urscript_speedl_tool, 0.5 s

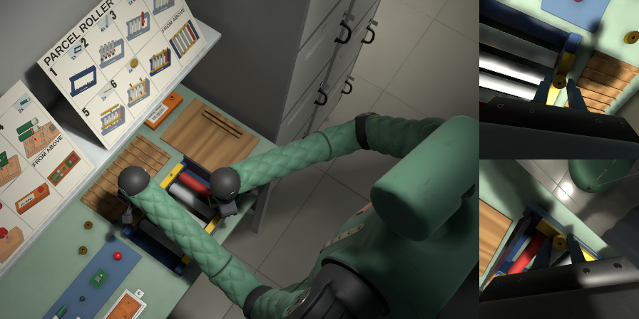R 35 1660 608, 0 100 1, 30 1 -95, 31. L -217 1659 602, -1 100 -1, -89 0 46, 31. Base. Camera 1742, 5 90 42, 100 -5 0

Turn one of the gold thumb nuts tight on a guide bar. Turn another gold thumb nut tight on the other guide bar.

speedl(in_tool([-0.001, 0.001, 0.000, 0.00, 0.00, -0.02]), a=5) # right
rq_move(183) # right
speedl(in_tool([0.002, 0.000, -0.001, 0.01, -0.01, -0.01]), a=5) # left
rq_move(183) # left
set_base([0.000, 0.000, 0.000])
